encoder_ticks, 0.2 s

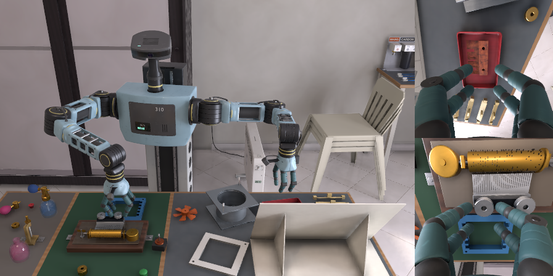R joints 98 17 -102 86 -82 81 -32, 483 -21 883, 0 0 -100, 16 -99 0, 32, tips 19 -24 132, 19 25 131, -19 24 131, -19 -24 131. L joints 102 116 -92 111 88 -100 16, 275 551 920, 0 0 -100, -94 -35 0, 31, tips 19 23 131, 19 -24 131, -19 -23 131, -19 23 131. Torso joints 624. Base. Camera 1536 478 1733, -88 -15 -45, -17 99 0
3166,2243,891,3025,1121,2971,1682,32,19,-24,132,19,25,131,-19,24,131,-19,-24,131,3210,3369,996,3313,3048,912,2225,31,19,23,131,19,-24,131,-19,-23,131,-19,23,131,624,0,0,2048

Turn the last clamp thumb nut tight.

3166,2243,891,3025,1121,2971,1682,20,19,-18,131,19,19,130,-19,19,131,-19,-20,131,3210,3369,996,3313,3047,912,2225,31,19,23,131,19,-23,131,-19,-23,131,-19,23,131,624,0,0,2048
